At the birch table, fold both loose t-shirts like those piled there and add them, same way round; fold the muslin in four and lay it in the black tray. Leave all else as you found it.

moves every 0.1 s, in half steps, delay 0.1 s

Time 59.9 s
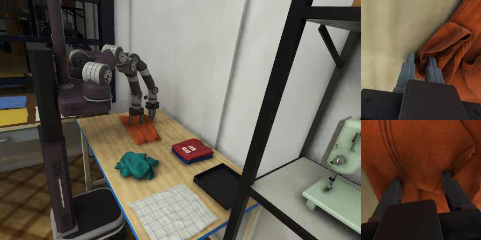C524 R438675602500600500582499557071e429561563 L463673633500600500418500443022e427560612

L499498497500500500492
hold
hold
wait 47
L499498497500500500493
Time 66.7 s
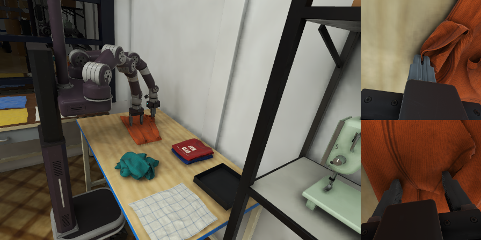C524 R438675602500600500582499557071e429561563 L465671635503600502418504443003e427558612

L515496511504500495500
L515500511504500495500
L516500512504500495500
L516500512
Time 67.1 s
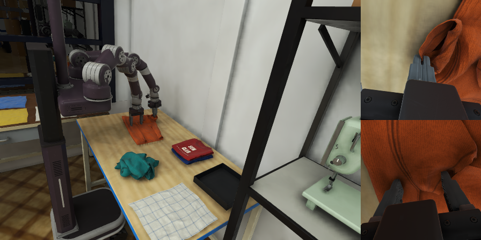C524 R438675602500600500582499557068e429561563 L469671638507600505418508443003e427559612

L514502509502500496500
R498502495500500500503 L510502507503500495500
hold
hold
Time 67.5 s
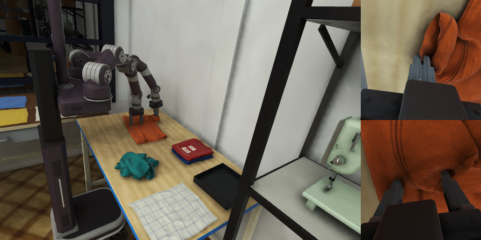C524 R438675603501600501582499557071e429561563 L471672640509599506418511443003e427562613

R498502495499500502497
hold
hold
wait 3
R498502495498500499503
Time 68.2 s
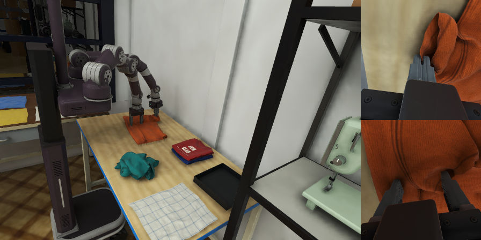C524 R438675603500600501582500557068e429561563 L471672640509599506418511443003e427562613

R498498495
R498488495500500500497
R501474494500500500495
R506450492
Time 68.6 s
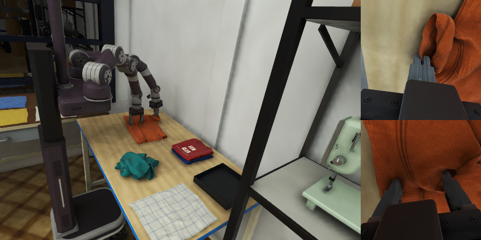C524 R438674602500600500582500557068e429560563 L472672640509599506418511443003e427562613

R510442487 L499498497
R517456484
R527472480500500500495
R540482472
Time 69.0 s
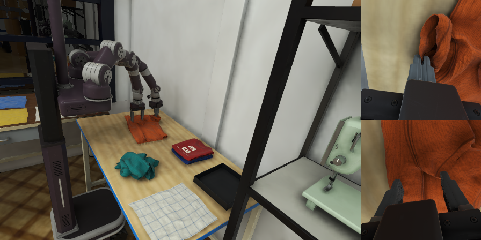C524 R441664600501600500582499557066e430550561 L472672640509599506418511443003e427562613

R549488466499500502496
R559490459
R567490457500500500497
R571494454
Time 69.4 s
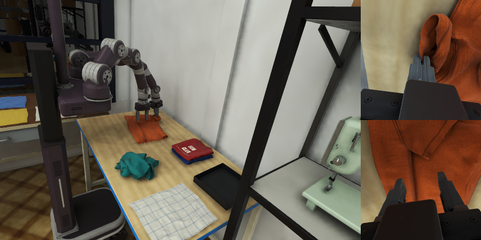C524 R452661593499600500582500557057e437546557 L472672640509599506418511443003e427562613

R572494452499500497497
R569496453
R568498455498500499497
R565498456
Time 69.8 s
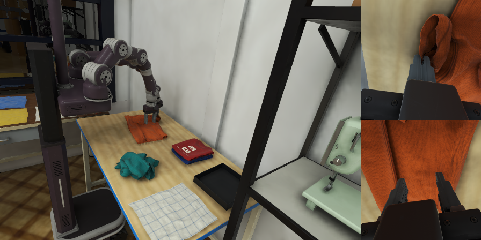C524 R468660583500600500582500557051e448544551 L472672640509599506418511443003e427562613

R562500459501500498496
R559504459
R556508458500500500497
R552510460
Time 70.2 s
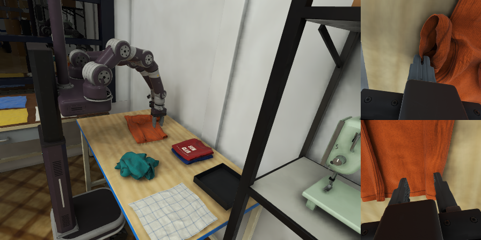C524 R482661574500600501582500557044e457545544 L472672640509599506418511443003e427562613

R545510466
R534506476499500497500
R518504484
Re501510494 Le498504499
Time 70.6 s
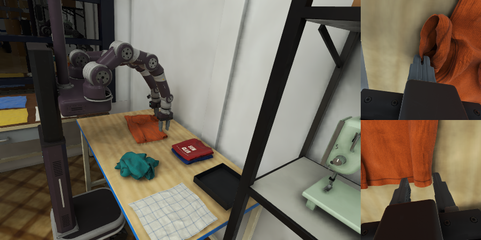C524 R492663567499600500582500557041e463548540 L472672640509599506418511443003e427562613

hold
hold
hold
hold
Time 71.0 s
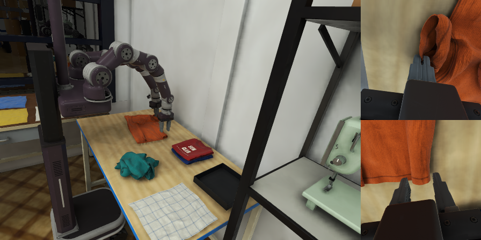C524 R493663566500600500582500557041e463549539 L472672640509599506418511443003e426562613

hold
hold
R497498501
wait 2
R502502501500504500497
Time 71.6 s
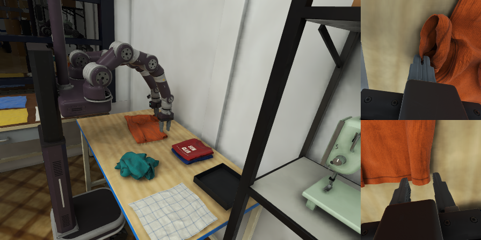C524 R493663566500600500582500557041e463549539 L472672640509599506418511443003e426562613

R506506505500508500493
R509512509500512500500
R511516510500514500500
R507518508500512500500
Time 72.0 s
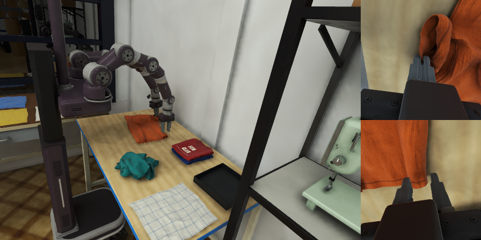C524 R495666568500600500586500551034e464552540 L472672640509599506418511443003e426562613

R505518504501508498500
R500520500
R500520500500500500497
R500522500500500500497
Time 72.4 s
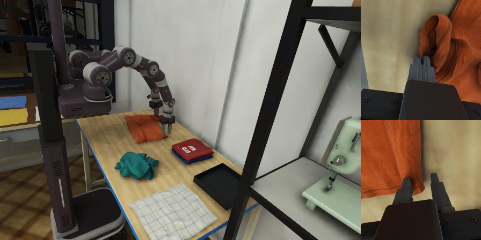C524 R496671569500600500589500546034e465557541 L472672640509599506418511443003e426562613

R499524497
R498520499
R498514499
R498506499
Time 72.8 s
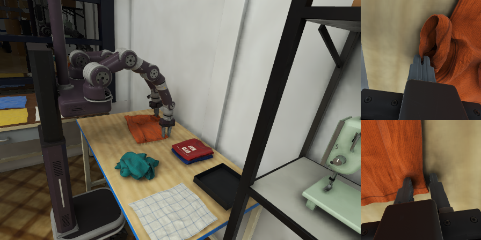C524 R496676569500600500589500546031e465562541 L472672640509599506418511443003e426562613

hold
hold
hold
R498502499500500500496
R496504498
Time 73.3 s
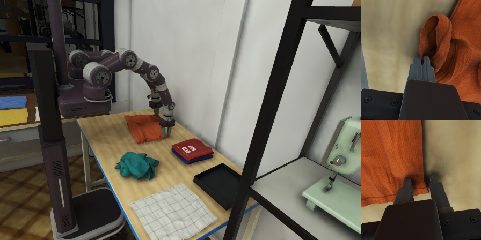C524 R496676569500600500589500546031e465562541 L472672640509599506418511443003e426562613

R495502496501500498494
R494502495
R494504495500500500493
R492504494
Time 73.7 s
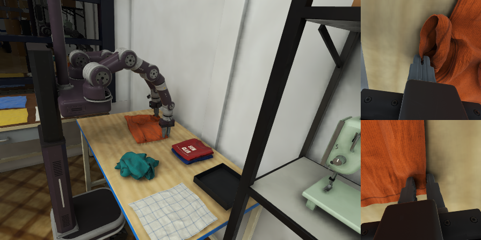C524 R495676569500600500589500546015e465562541 L472672640509599506418511443003e426562613

R492504494500500500495
R490504493
R492504494500500500497
R492504494
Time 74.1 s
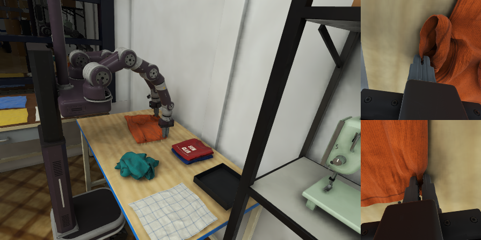C524 R494676568500600500589500546006e465561541 L472672640509599506418511443003e426562613

R491504496
hold
hold
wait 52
Re508500506
